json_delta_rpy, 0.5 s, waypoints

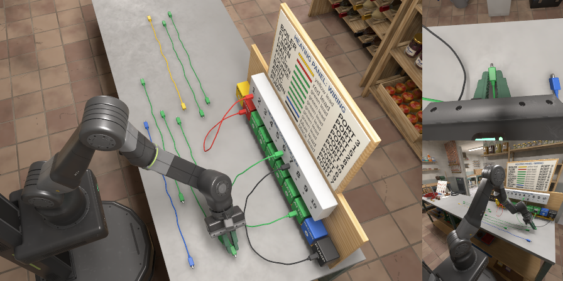R 542 -357 49, 2 -62 -79, -100 -3 -1, 13. Base. Camera 377 -622 1178, 18 49 -85, 94 -35 0

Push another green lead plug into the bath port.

{"arm": {"position": {"x": 25.7, "y": 11.8, "z": 80.0}, "rotation": {"roll": 0.3, "pitch": 0.3, "yaw": 22.8}, "grip": 0.00}, "base": {"forward": 0.1, "left": 0.0, "turn_left": 0.0}}
